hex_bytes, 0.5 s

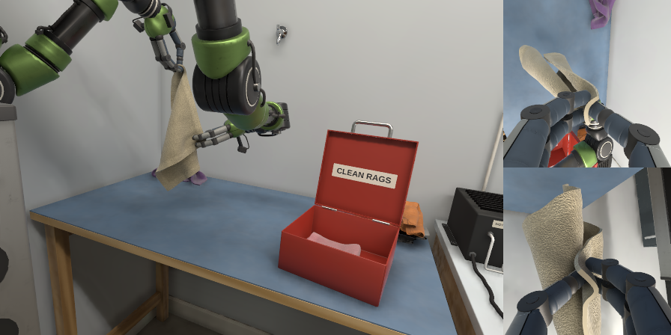R -143 158 885, -89 36 -28, 30 -1 -95, 0, tips 0 -6 146, 12 7 147, -12 6 148. L -210 -45 885, 30 86 41, 44 -50 74, 0, tips 0 7 146, 12 -4 147, -12 -6 148. Base. Camera 397, 2 25 97, 100 -7 0

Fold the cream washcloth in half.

7D88926817E8A4B831FFF80080080080080080080080080086E89285F8D6810772FFF800800800800800800800800800800800800
